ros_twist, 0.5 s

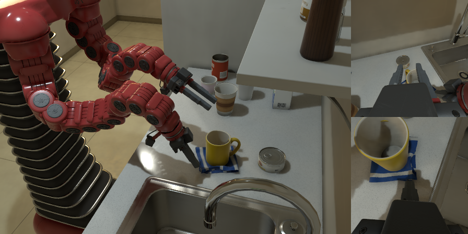R 711 -240 944, 42 13 -90, 29 -96 -1, 0. L 731 -145 1119, 88 -18 -43, -21 -98 -1, 30. Camera 931 -994 1703, -28 76 -59, 95 32 -4

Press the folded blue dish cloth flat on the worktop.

right_twist: {linear: {x: 0.014, y: 0.004, z: -0.029}, angular: {x: -0.01, y: -0.01, z: 0.02}}
right_gripper: {position: 0.000}
left_twist: {linear: {x: 0.000, y: 0.000, z: 0.000}, angular: {x: 0.00, y: 0.00, z: 0.00}}
left_gripper: {position: 0.030}
